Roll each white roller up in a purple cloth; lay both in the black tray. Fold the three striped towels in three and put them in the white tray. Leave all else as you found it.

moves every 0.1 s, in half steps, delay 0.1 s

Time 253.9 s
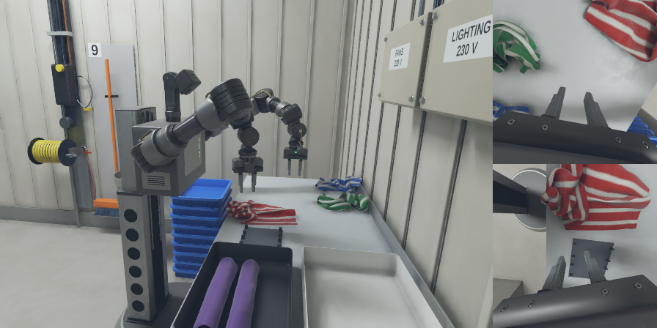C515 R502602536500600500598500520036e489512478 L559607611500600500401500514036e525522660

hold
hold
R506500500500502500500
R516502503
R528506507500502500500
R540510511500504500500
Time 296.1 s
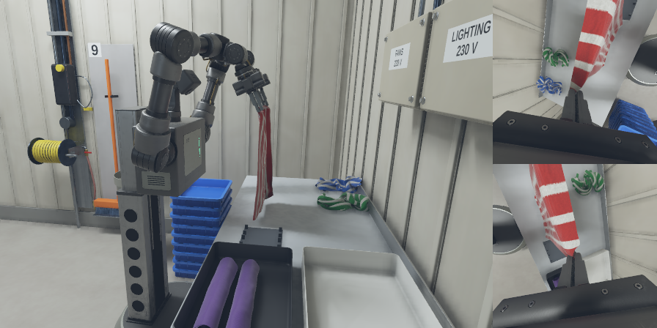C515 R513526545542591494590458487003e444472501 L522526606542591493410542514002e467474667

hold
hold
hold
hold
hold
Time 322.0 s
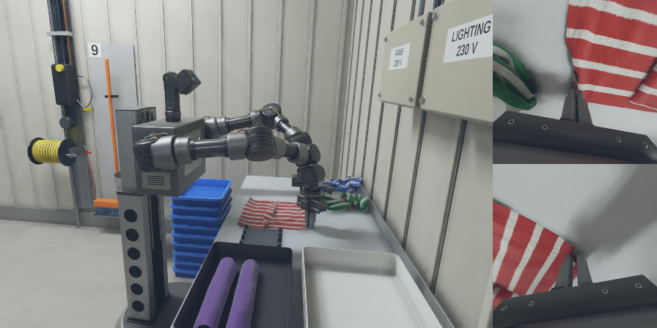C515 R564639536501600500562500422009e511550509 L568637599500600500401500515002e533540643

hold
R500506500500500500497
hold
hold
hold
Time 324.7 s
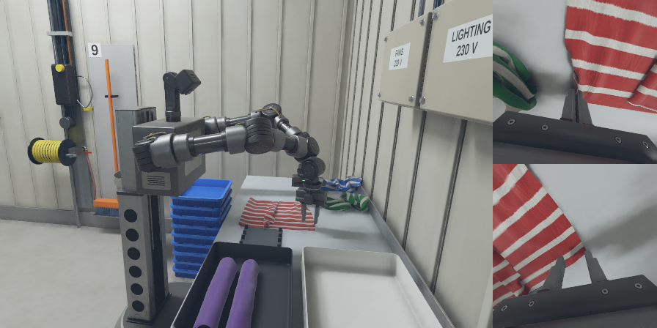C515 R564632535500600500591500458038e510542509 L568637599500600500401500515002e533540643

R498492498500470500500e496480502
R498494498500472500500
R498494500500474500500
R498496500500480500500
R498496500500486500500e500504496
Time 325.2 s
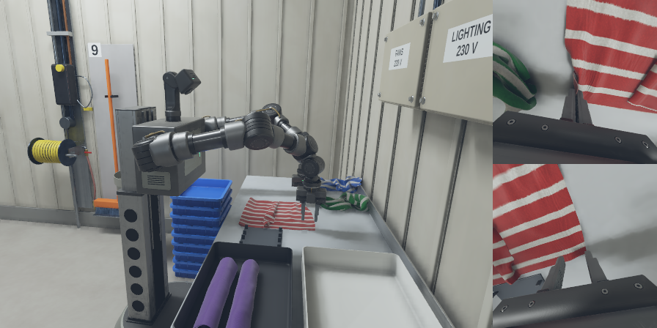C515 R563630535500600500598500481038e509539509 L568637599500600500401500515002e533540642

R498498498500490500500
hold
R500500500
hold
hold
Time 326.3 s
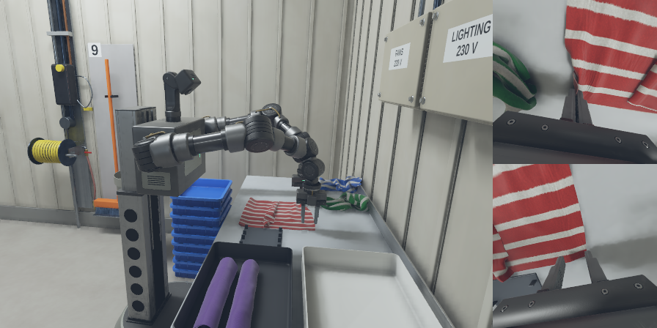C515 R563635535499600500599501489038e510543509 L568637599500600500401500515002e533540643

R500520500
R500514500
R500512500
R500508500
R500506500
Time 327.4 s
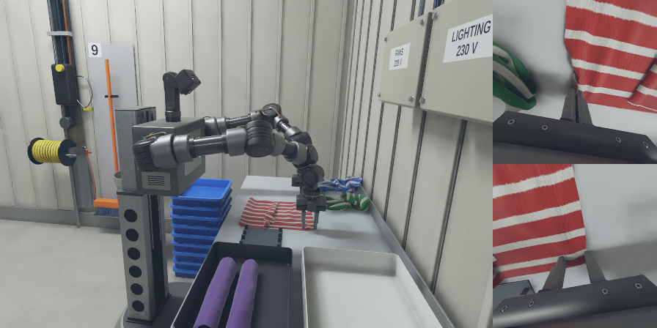C515 R564639535500600500600500490035e511546509 L568637599500600500401500515002e533540643

hold
R500506500500500500497
hold
R500506500500500500497
hold
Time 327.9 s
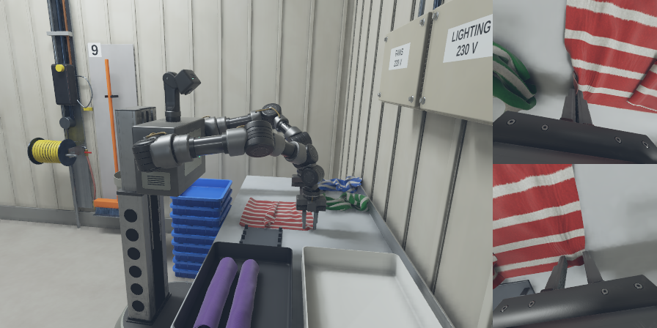C515 R564639535500600500600500490027e511546509 L568637599500600500401500515002e533540643

R500506500500500500497
hold
R500506500500500500497
hold
R500506500500500500497
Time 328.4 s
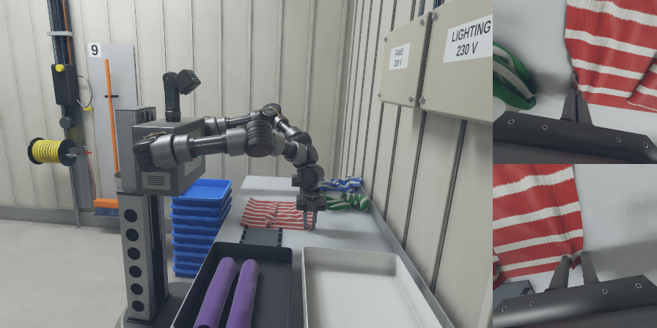C515 R564639535500600500600500490022e511546509 L568637599500600500401500515002e533540643

hold
R500506500500500500497
hold
R500506500500500500497
hold
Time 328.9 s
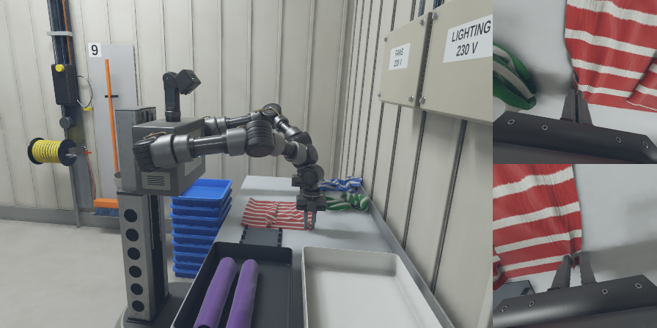C515 R564639535500600500600500490014e511546509 L568637599500600500401500515002e533540643

R500506500500500500497
hold
R500506500500500500497
hold
R500506500502500502497
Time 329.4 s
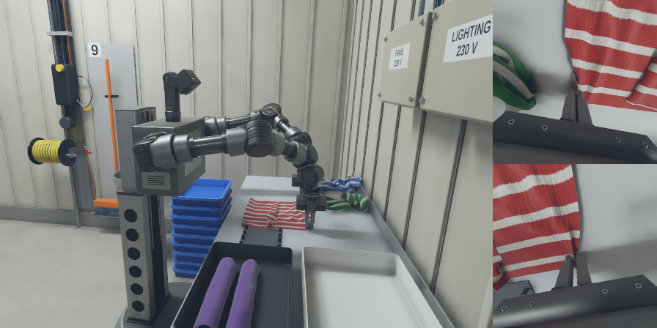C515 R564639535500600500600500490008e511546509 L568637599500600500401500515002e533540643

hold
R500506500500500500500
hold
hold
hold
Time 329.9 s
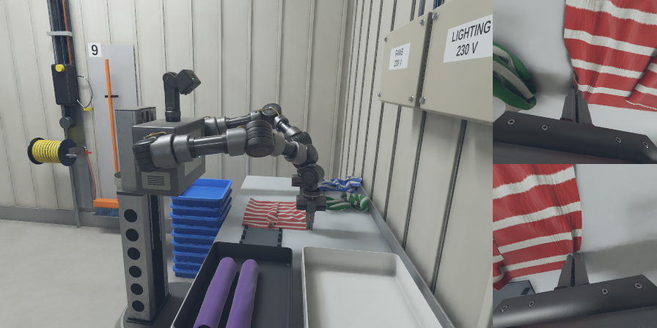C515 R564639535500600500600500490003e511546509 L568637599500600500401500515002e533540643

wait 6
R498498500 L500494500
R496488500 L498486500
R492472500 L492474500
R488458500 L488466502e492470506
R484452499 L486460500
R482452501 L484460501
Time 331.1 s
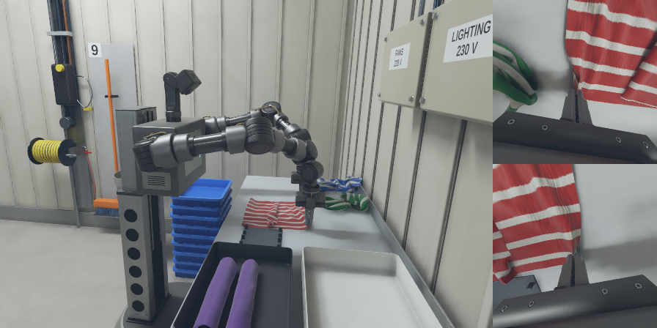C515 R562633535500600500600500490003e509540507 L567631599500600500401500515002e531535644

R480454499 L482460501
R478456501500500498500 L478462503500500498500
R472458503500502494500 L472460503500500496500
R466458503498502494500 L466460505500500494500
R462462503498502494500 L464464505498500494500
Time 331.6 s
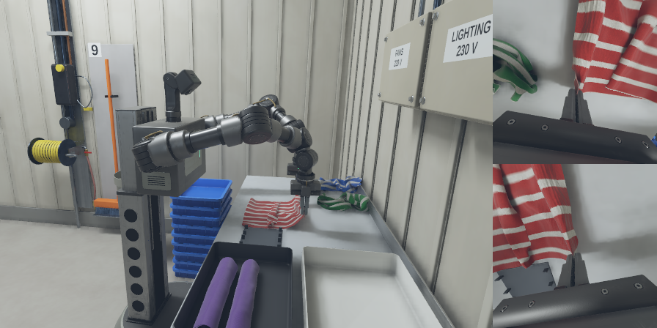C515 R556622535503600500599497489003e505530500 L561621600502600500401502515002e528527649

R462468505498502492500 L462470505498500496500
R460474505498502492500 L460478507498500496500
R456480504500502494500 L458482507500500496500
R454482504500502494500e483474475 L456486506500500496500e487478520
R450486504498502492500 L454488506500500496500
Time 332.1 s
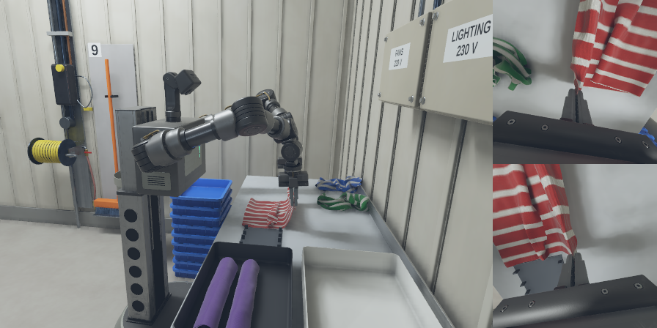C515 R545614536510600499599490488003e501524492 L551615601507600499401507515002e525521656

R448490504498500492500 L452490506500500496500
R450494506500500492500 L452494508498500496500
R450500506500502494500 L452500506498500496500
R448506506498502494500 L450508506500500496500
R448514506498502492500 L450516506
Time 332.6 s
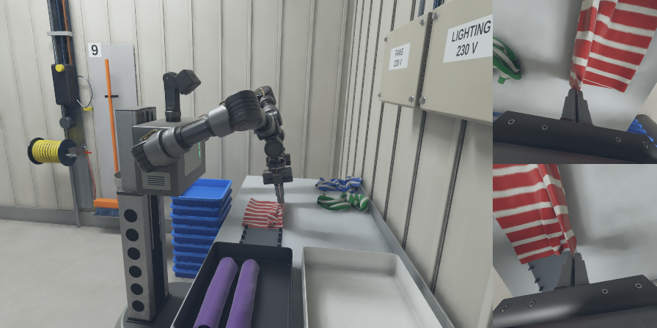C515 R533613537517599498598483487003e498520487 L538613603511599498402511515002e523519659

R448520506498502492500 L450520506500500498500
R452524504500502492500e502500504 L454522506498500498500e502502496
R456524504500500494500 L458524505498500498500
R460526505498500494500 L462526505500500498500
R464530503498500494500 L466528505500500498500
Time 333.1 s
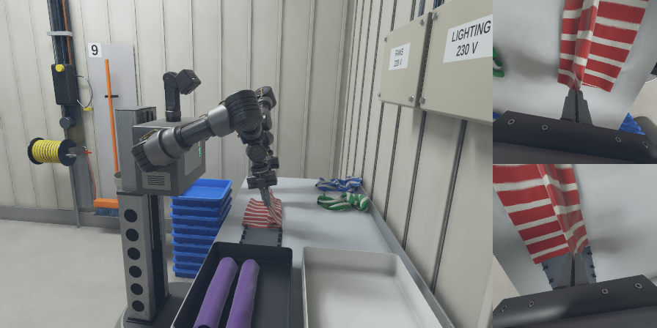C515 R520618539524597497596476486003e499521489 L526619604514599498402514515002e524520658

R468534503498500494500 L470532505500500498500
R468536503498500494500 L470536503500500498500
R470536505498500492500 L472536503500500498500
R470538503500500492500 L472536503500500498500
R474536501500500494500 L476532503
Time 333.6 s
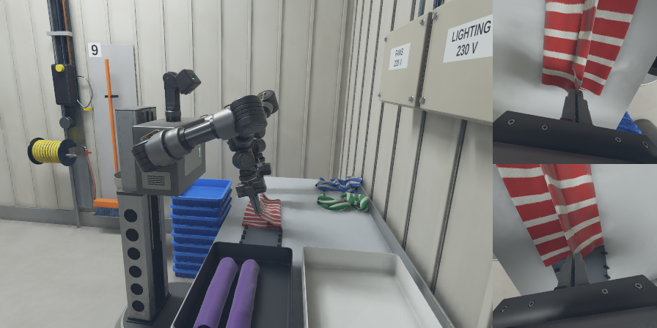C515 R512627539530595495594469486003e503527496 L519627605516599498402516514002e528526652

R480530501498500496500 L480528501500500498500
R486522502498500496500 L486520502
R490514502 L490514502
R494508500
L498502500
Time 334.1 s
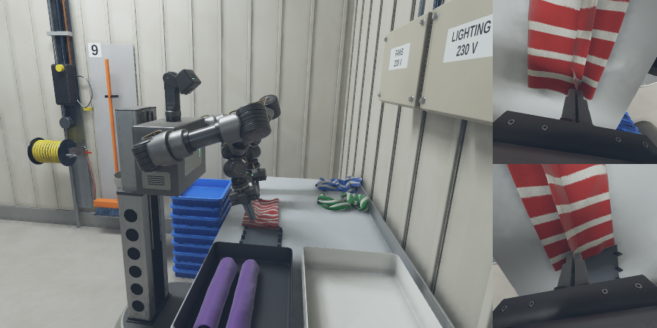C515 R508633540534594495593466486003e506531501 L515633605517599498403517514002e530530649

R500500500
hold
L500500500
L500502500
R498502500500500502500 L498504500
R496504500 L498508500500500502500
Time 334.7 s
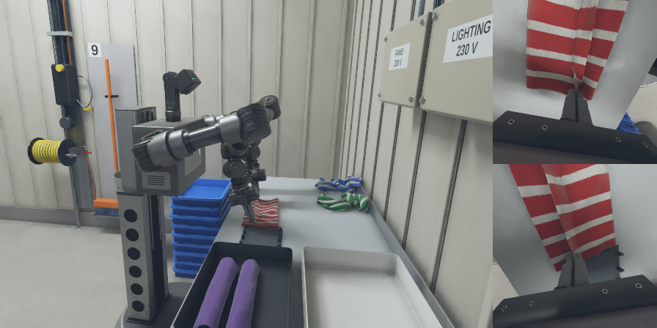C515 R508633540533594495593467486003e506531501 L515634605517599498403517514002e530530649

R496506500502500504500 L496510500
R496506500502500506500 L496512502500500504500
R496508500502500506500 L496512502
R494508502500500506500 L496512500500500504500
R494508502500500506500 L496512500
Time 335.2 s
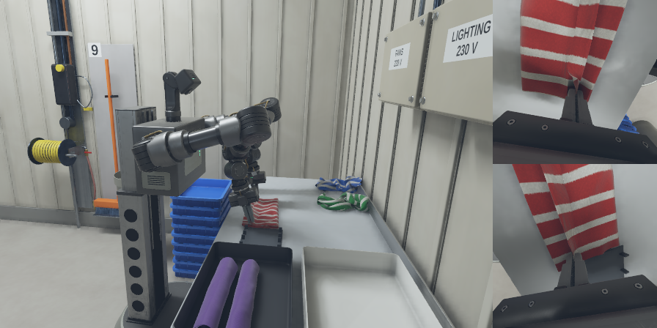C515 R507635540529596496595471486003e506533498 L514637605514599498402514515002e531534649

R496506502502500506500 L496510502502500504500
R496504500 L496510502
R498502500500500502500 L498508500
R498502500500500502500
hold
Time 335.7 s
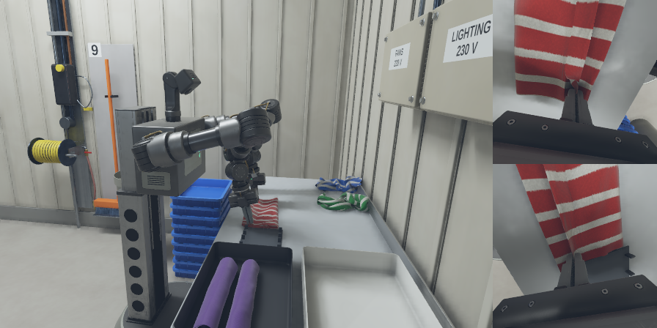C515 R506636540526597496596474486003e506534497 L513638605513599498402513515002e531535649

hold
hold
R502498500500500500540
R502498500500500502540
R502498500500500504540
R502498500500500504539
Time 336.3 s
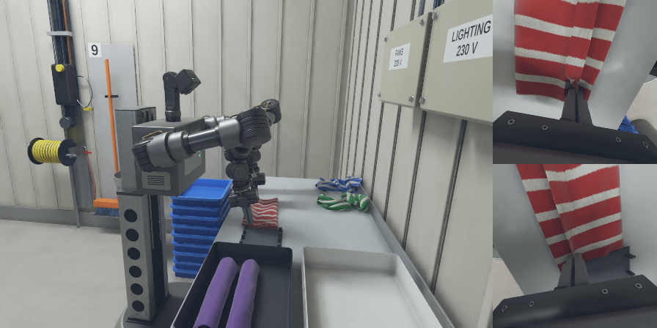C515 R506636540525597496596475486012e506534496 L513638605513599498402513515002e531535649

R502496500502500506500
R502494500502500506500
R504490500502500508500
R504486502502500510500
R506478504502500514500e489478484
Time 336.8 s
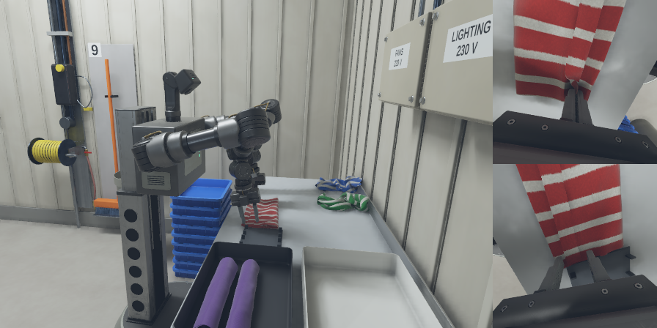C515 R506635540519598498597481486044e505533492 L513638605513599498402513515002e531535649

R508470504502500514500
R510466506501500516500
R510466508503500516500
R510472508503500516500
R510478508503500516500
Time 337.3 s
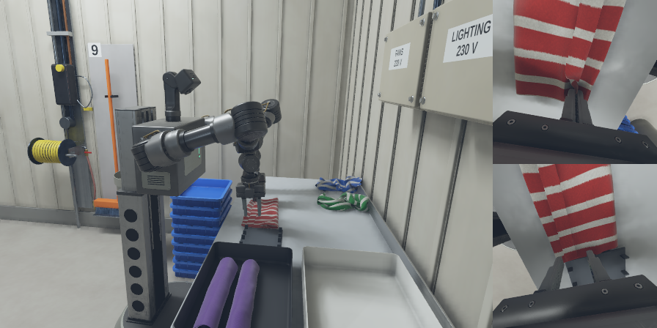C515 R508627541506600499599494485044e502528489 L513638605513599498402513515002e531535649

R510484514501500516500
R511488522501500516500
R513490532503500518500
R515492539503502518500
R516494547503500518500
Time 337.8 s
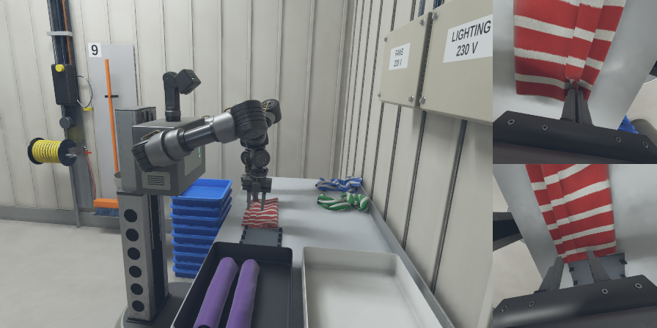C515 R511623547490600502598510486044e503528493 L513638605513599498402513515002e531535649

R516494551503500518500
R516494553503500518500
R514494551501500518500
R514496547502500514500e508504554
R513498540502500512500
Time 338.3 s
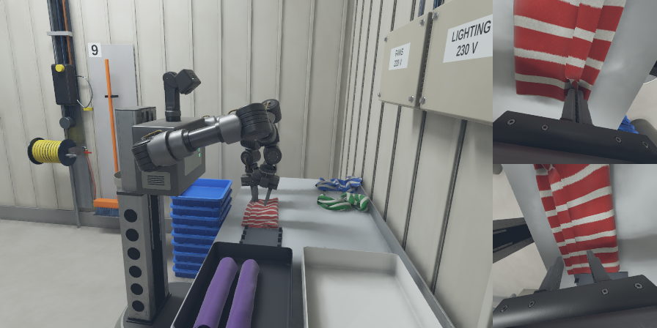C515 R515622559475597504596526486044e506531506 L513638605513599498402513515002e531535649

R509498530502500508500
R505498520502500506500
hold
hold
hold
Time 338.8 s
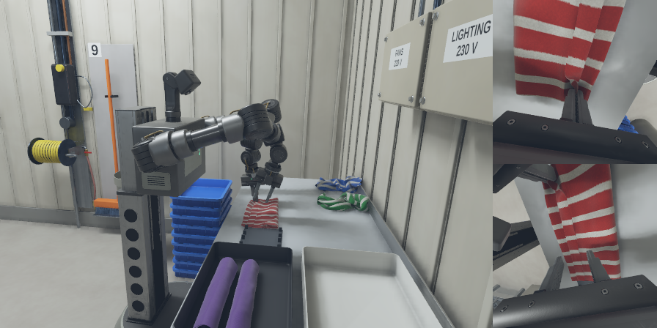C515 R516621565469595505594531486044e507531511 L513638605513599498402513515002e531535649

R498502502500500498536
R494506502500500496500
R488510504498500494500
R484514505498500492500
R480518507498500490500
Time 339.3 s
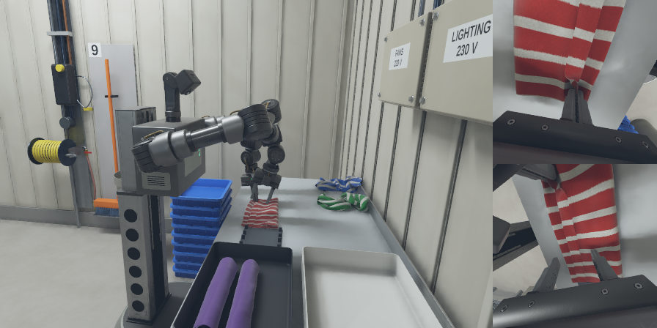C515 R514623566473596504595527486073e507532510 L513638605513599498402513515002e531535649

R480520505498500488500
R480522505498500490500
R480522505498500490500
R484520503
R488520502500500496500
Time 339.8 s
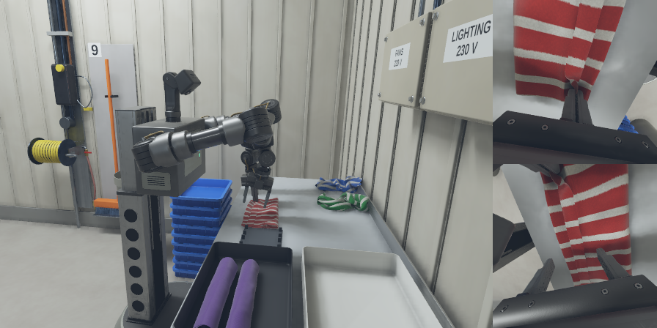C515 R509628567482598503597519486080e508535510 L513638605513599498402513515002e531535649

R492522502500500498500
R494524502
R496522502
R498522502
R498518502
